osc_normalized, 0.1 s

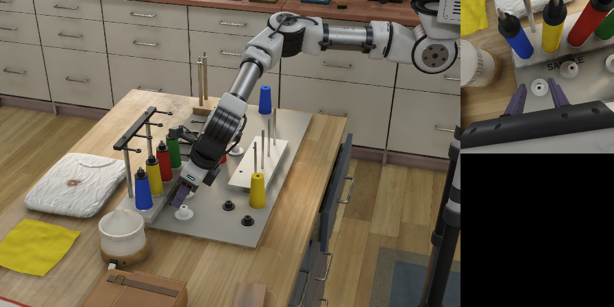R 726 452 70, 45 0 -89, 1 -100 1, 44. Base. Camera 234 1516 897, 28 -80 -52, -95 -33 -1

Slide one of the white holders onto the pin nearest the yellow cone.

[-0.003, -0.005, -0.050, 0.000, 0.000, 0.000, 0.19, 0.000, 0.000, 0.000]
